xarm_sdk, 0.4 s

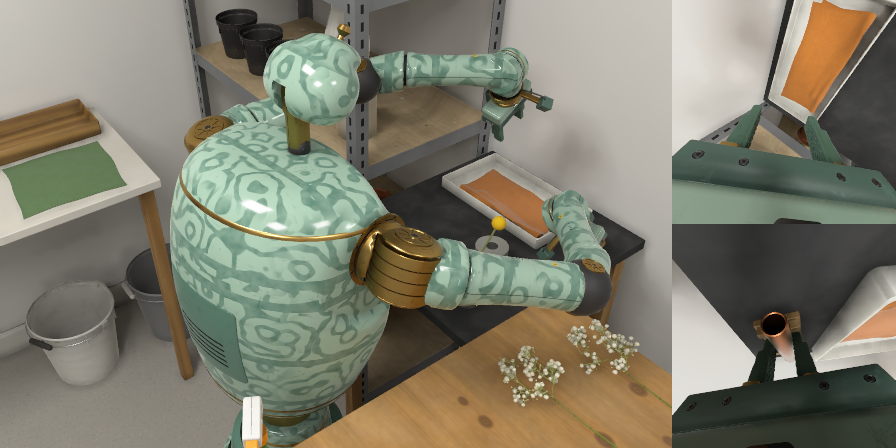R 685 -236 24, 64 3 -77, -5 100 0, 23. L 677 -6 237, 49 18 -85, -87 4 -49, 60. Base. Camera -547 -778 1044, 53 59 -61, 73 -68 -2
right.set_servo_cartesian([684.8, -236.1, 23.6, -179.9, 39.9, -177.2])
right.set_gripper_position(179)
left.set_servo_cartesian([676.6, -6.1, 237.1, -150.3, 10.5, -86.9])
left.set_gripper_position(460)
base.move(0.0, 0.0, 0.0)

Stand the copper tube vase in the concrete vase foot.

right.set_servo_cartesian([684.6, -236.8, 28.4, -179.8, 39.8, -177.1])
right.set_gripper_position(2)
left.set_servo_cartesian([677.1, -6.4, 236.7, -150.3, 10.5, -86.9])
base.move(0.0, 0.1, 0.0)
